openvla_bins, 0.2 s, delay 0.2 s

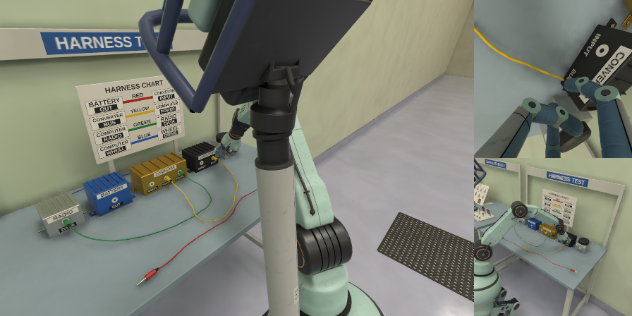R -60 -7 1212, -33 62 71, -60 -72 36, 38, tips 0 28 103, 23 13 146, -23 13 146. Base. Camera 638, 2 -89 -46

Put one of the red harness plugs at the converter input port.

151 128 123 126 155 141 69 128 128 128 128 128 128 128 128 128 128 128 128
